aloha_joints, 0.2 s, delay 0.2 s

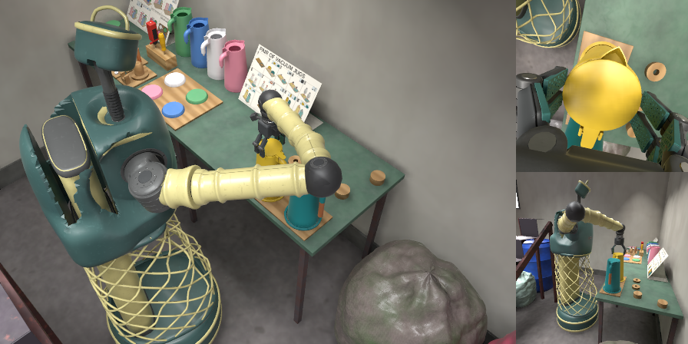R joints 107 38 73 125 -82 -77 -20, 573 -49 269, 0 1 -100, 97 24 0, 95. Torso joints 698. Base. Camera -87 -1253 1665, 30 59 -75, 89 -46 -1
[1.871, 0.661, 1.270, 2.173, -1.435, -1.337, -0.353, 0.85, 0.698, 0.000, 0.000, 0.000]

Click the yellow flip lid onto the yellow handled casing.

[1.876, 0.660, 1.271, 2.173, -1.429, -1.339, -0.353, 0.94, 0.698, 0.000, 0.000, 0.000]
